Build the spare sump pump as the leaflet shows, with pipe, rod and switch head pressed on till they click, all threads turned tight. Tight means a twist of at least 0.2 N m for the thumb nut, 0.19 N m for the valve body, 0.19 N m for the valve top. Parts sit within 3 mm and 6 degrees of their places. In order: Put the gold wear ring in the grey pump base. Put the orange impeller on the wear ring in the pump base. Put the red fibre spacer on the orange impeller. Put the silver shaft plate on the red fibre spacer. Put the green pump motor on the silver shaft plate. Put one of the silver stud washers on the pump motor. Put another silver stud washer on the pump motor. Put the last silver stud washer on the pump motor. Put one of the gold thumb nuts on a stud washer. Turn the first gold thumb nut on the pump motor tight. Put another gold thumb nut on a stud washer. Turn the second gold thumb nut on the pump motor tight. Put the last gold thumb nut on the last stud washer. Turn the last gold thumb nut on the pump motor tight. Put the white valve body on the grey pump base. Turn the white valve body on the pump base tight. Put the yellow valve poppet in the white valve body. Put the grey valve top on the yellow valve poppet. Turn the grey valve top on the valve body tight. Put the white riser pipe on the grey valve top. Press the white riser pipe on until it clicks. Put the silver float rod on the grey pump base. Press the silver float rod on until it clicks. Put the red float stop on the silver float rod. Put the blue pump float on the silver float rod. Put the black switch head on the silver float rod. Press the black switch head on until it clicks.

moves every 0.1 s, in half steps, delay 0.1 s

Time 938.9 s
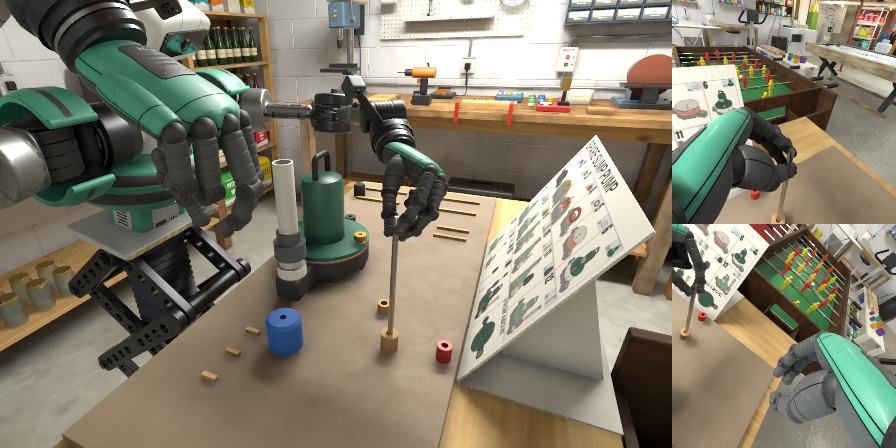C526 R476533324501600500593499465016t515532624i524563625m506562625r490540566l478539559e384536331 L521555361463568437425518563001t515461625i524444626m506447626r490459557l479459551e501541488

Li498507497l500499500
Lm499508496
Lr500499499
L500496500
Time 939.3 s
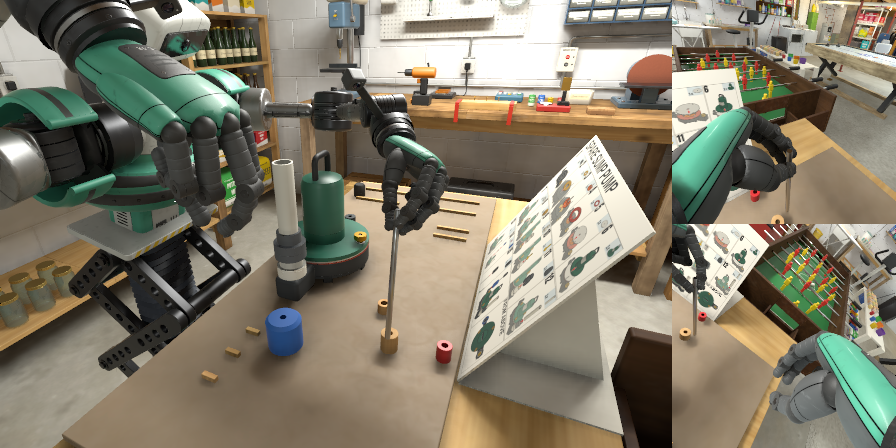C526 R476533324501600500593499465016t515532624i524563625m506562625r490540566l478539559e384536331 L521554361463568437425518563000t515461624i524444625m506446626r490458556l478458551e501541488

L500488502
L499478508500502500500
L500466524500506500500
L502458542500508498500
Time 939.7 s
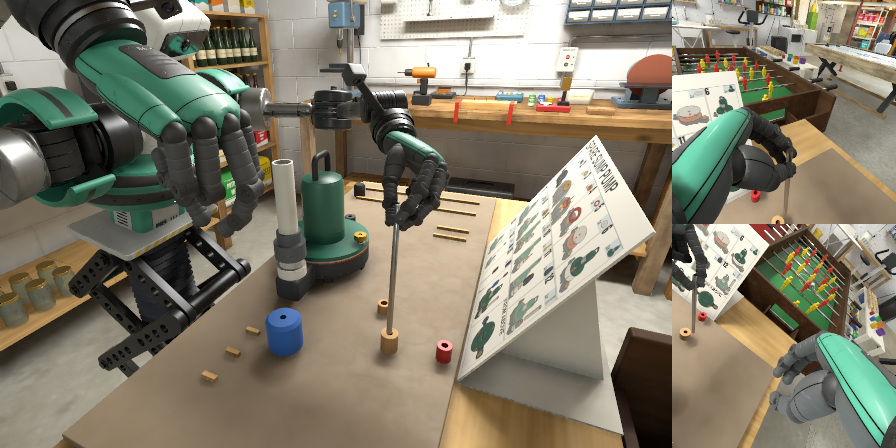C526 R476533324501600500593499465016t515532624i524563625m506562625r490540566l478539559e384536331 L521551362462569438426518564000t514461624i524444625m506446626r490457556l478458551e501540490

L505458568502510498500
L501462587502514500500
L501470595502514500500e506500576
L499478597504514499500e502500577
